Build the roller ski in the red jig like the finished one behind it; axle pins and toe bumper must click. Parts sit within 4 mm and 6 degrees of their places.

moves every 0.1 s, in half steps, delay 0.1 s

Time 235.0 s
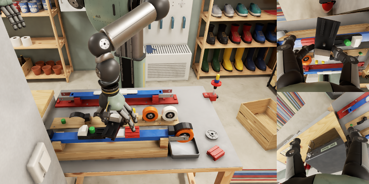C536 R340580504500600501589500454126t500425645i523574647m500574647r477574647e352502580 L476640390499600500401499514041t500531644i523422645m500471646r477422645e516549451

hold
hold
L489500520500490500500
L475500541500478500500
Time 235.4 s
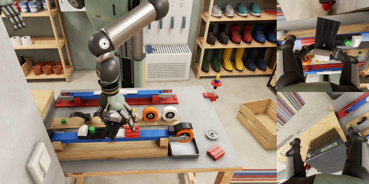C536 R340580504500600501589501454126t500425645i523574647m500574647r477574647e352502580 L475640392499600500401499511041t500530644i523422645m500471646r477422645e517549451

L460502565498466500500
L447504584498456500500e510500500
L439506596500448500500e500492502
L435508598500444500500e484488502
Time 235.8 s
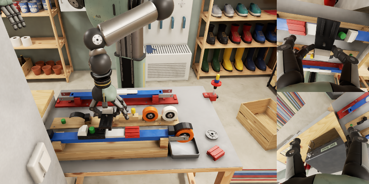C536 R340580504500600501589501454126t500425645i523574647m500574647r477574647e352502580 L464642408499600499402499480041t500531644i523422645m500471646r477422645e520548451

L433510600500442500500e474494499
L433508602502442500500e470504497
L435508600502442500500e460498499
L435510600500442500500e450496501
